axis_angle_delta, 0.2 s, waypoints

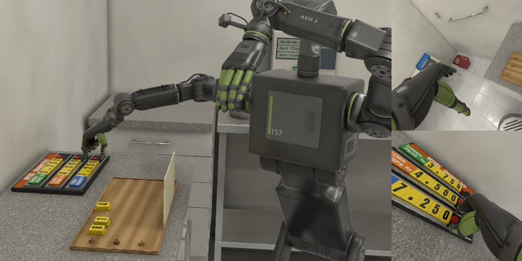R 129 -740 40, 2 0 -100, 47 -88 0, 19, tips 15 23 125, 15 71 126, 7 44 73, -10 41 64, -22 40 57. L 426 -9 403, 0 0 -100, -100 0 0, 96, tips 15 12 123, 21 -106 124, 4 -106 125, -13 -107 122, -28 -104 102. Base. Camera 1494 594 671, -80 -53 -27, -56 83 3

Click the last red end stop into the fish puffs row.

right position: 0.7 1.6 5.2; rotation: 0.31 0.95 0.00 0.7; gripper: 4.1; thumb: 0.0 -1.5 0.0; index: 0.0 1.5 0.0; middle: 0.0 0.0 0.0; ring: 0.0 -0.1 0.1; little: 0.0 0.0 0.0
left position: 0.0 0.0 0.0
base: 0.0 0.0 0.0
